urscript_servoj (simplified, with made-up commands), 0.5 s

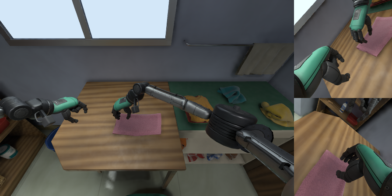R joints 64 6 -77 61 85 -54 -44, 488 129 855, -1 1 -100, 4 100 1, 34, tips 15 22 124, 21 71 125, 4 72 126, -12 72 122, -28 74 109. L joints -4 91 -16 118 78 -24 2, 439 309 933, 12 -7 -99, -86 48 -14, 24, tips 15 -19 124, 15 -74 125, 6 -44 74, -10 -40 66, -22 -39 59. Torso joints 316. Base. Head 0 41. Camera 109 0 1375, 71 0 -70, 0 -100 0
right: servoj([1.1111, 0.1021, -1.3379, 1.0604, 1.4918, -0.9510, -0.7698])
right: rq_move(165)
right: set_thumb([0.015, 0.022, 0.124])
right: set_index([0.021, 0.071, 0.125])
right: set_middle([0.004, 0.072, 0.126])
right: set_ring([-0.012, 0.072, 0.122])
right: set_little([-0.028, 0.074, 0.109])
left: servoj([-0.0709, 1.5925, -0.2722, 2.0667, 1.3617, -0.4271, 0.0388])
left: rq_move(190)
left: set_thumb([0.015, -0.019, 0.124])
left: set_index([0.015, -0.074, 0.125])
left: set_middle([0.006, -0.044, 0.074])
left: set_ring([-0.010, -0.040, 0.066])
left: set_little([-0.022, -0.039, 0.059])
set_torso([0.316])
set_base([0.000, 0.000, 0.0000])
set_head([-0.0004, 0.7225])

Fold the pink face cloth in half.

right: servoj([1.1040, -0.0233, -1.3317, 0.8795, 1.5091, -0.9543, -0.8830])
right: rq_move(164)
right: set_thumb([0.015, 0.022, 0.125])
right: set_little([-0.027, 0.074, 0.109])
left: servoj([-0.0708, 1.5915, -0.2720, 2.0665, 1.3625, -0.4275, 0.0377])
left: rq_move(191)
left: set_little([-0.021, -0.039, 0.060])
set_base([0.000, 0.000, 0.0001])
